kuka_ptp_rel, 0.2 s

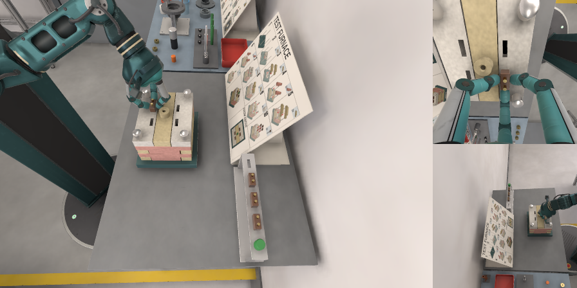R joints -67 -10 120 -34 -88 -124, 242 225 152, 1 1 -100, -99 -11 -1, 20, tips 0 -19 152, 16 9 152, -15 9 152. Torso joints 814. Base. Camera 608 -37 605, -26 47 -85, 83 56 5

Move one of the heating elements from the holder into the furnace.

PTP_REL {A1 -0.02, A2 0.60, A3 2.55, A4 0.03, A5 -2.61, A6 -1.78}
GRIP(20.8)
